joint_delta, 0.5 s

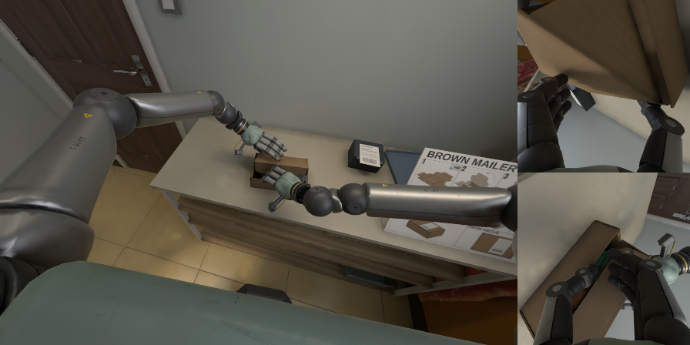R joints 75 39 -110 122 -6 -44 67, 524 32 892, 61 55 -57, 16 62 77, 13, tips 0 -17 145, 23 15 147, 0 14 146, -23 13 146. L joints 88 28 -114 64 -31 48 23, 648 51 896, -9 -75 -65, 53 52 -67, 102, tips 0 61 145, 23 -60 147, 0 -59 147, -23 -59 147. Torso joints 722. Base. Head 10 52. Camera 130 13 1442, 60 11 -79, 17 -99 0

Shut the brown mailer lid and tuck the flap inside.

R477496483487547499461501t500500500i500499500m500500500r500502501 L507518489554516439467498t500497501i500501500m500499500r500499500 T504 B500500500 E499500
